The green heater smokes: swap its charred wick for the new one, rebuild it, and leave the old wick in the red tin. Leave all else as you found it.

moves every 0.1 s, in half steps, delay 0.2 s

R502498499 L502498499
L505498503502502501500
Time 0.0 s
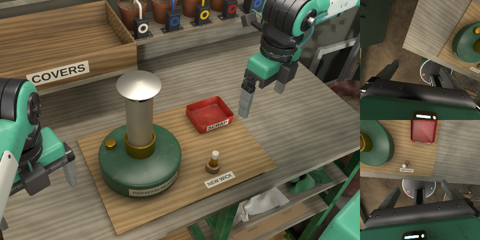C546 R558635395501600501575499566110e629593452 L455637330500600501574500567110e459595238

L510498509508504502500
R504500501 L519500522515510506500
L529502533523516508500
L533502540527520507500
L534500542531522508500
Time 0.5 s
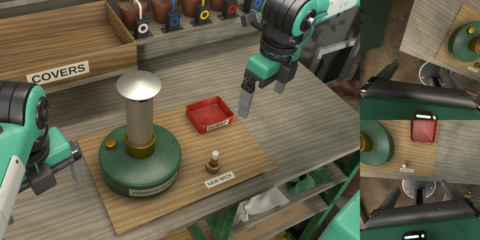C546 R558635395501600501575499566110e629593452 L457637334498600509578497562110e460596237

L536500543530522510500
L538500545530520510500
L538500545533520509500
L538500545533522509500e503510488
R502498499 L536500543531522508500e502506492
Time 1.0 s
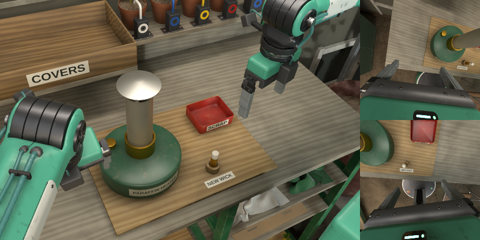C546 R558635395501600501575499566110e629593452 L465638344494594534588490546110e460600235

L536498543530522510500
L538500543530522510500
L538500543533522509500
L536500545533522509500
L536500543531522508500
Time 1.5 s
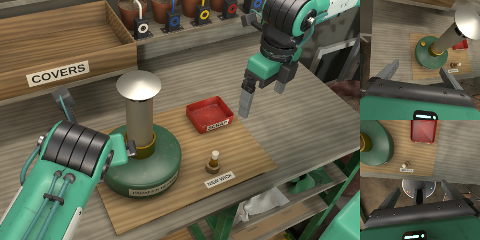C546 R558635395501600501575499566110e629593452 L476638358496578563597488520110e460603233

L538500543531522508500
L536498543533520509500
L534500542530520510500
L532502542528520510500e489504524
L524502535525516507500
